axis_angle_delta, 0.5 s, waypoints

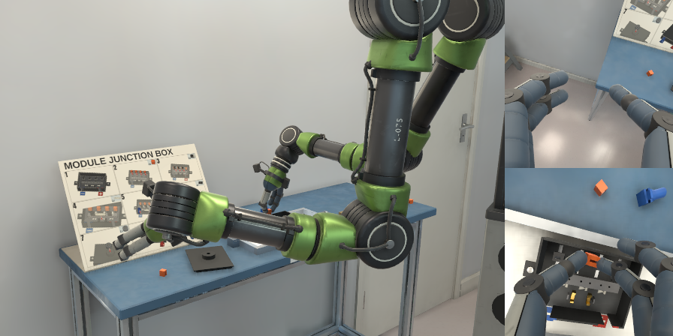R 649 -254 924, 34 -14 -93, 5 -98 16, 20, tips 0 -10 145, 12 39 147, -12 15 148. L 501 404 1053, 82 -2 -58, -3 -100 0, 45, tips 0 32 146, 12 -31 147, -12 -31 147. Base. Camera -227 1016 1434, 58 -78 -24, -80 -59 0

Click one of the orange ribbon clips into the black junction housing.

right position: -5.1 -18.6 0.8; rotation: -0.20 0.12 0.97 14.9; gripper: 0.5; thumb: 0.0 0.5 -0.2; index: 0.0 0.0 0.0; middle: 0.0 -0.7 -0.2
left position: 0.0 0.0 0.0; rotation: 1.00 -0.04 0.01 0.1; gripper: 4.6; thumb: 0.0 0.0 -0.1; index: 0.0 -0.1 0.0; middle: 0.0 -0.1 0.0
